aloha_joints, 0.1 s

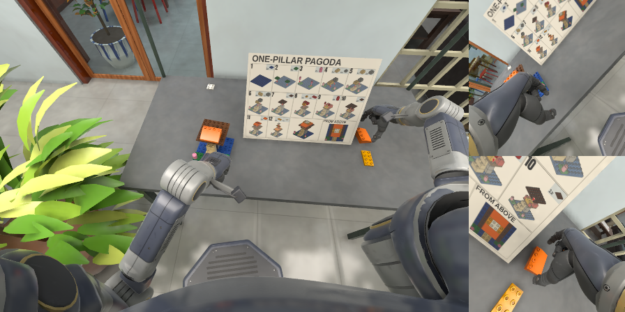R joints 77 58 -67 56 69 -56 -31, 510 -571 51, 0 0 -100, 100 -3 0, 57, tips 16 -2 124, 15 96 125, 6 43 74, -10 40 66, -22 39 59. L joints 38 3 -78 121 -4 -86 12, 352 -2 87, 0 0 -100, -88 48 0, 21, tips 15 -22 125, 15 -72 126, 6 -43 74, -10 -40 66, -22 -39 59. Torso joints 538. Base. Camera 99 -10 644, 51 -6 -86, -12 -99 0
[0.660, 0.061, -1.365, 2.117, -0.072, -1.493, 0.202, 0.22, 0.015, -0.022, 0.125, 0.015, -0.072, 0.126, 0.006, -0.043, 0.074, -0.010, -0.040, 0.066, -0.022, -0.039, 0.059, 1.337, 1.013, -1.167, 0.973, 1.210, -0.970, -0.547, 0.59, 0.016, -0.002, 0.124, 0.015, 0.096, 0.125, 0.006, 0.043, 0.074, -0.010, 0.040, 0.066, -0.022, 0.039, 0.059, 0.538, 0.000, 0.000, 0.000]

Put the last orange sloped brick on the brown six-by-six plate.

[0.660, 0.061, -1.365, 2.117, -0.072, -1.493, 0.202, 0.22, 0.015, -0.022, 0.125, 0.015, -0.072, 0.126, 0.006, -0.043, 0.074, -0.010, -0.040, 0.066, -0.021, -0.039, 0.060, 1.325, 0.986, -1.164, 0.942, 1.206, -0.941, -0.575, 0.51, 0.015, 0.003, 0.124, 0.015, 0.089, 0.125, 0.006, 0.043, 0.074, -0.010, 0.040, 0.065, -0.022, 0.039, 0.059, 0.538, 0.000, 0.000, 0.000]
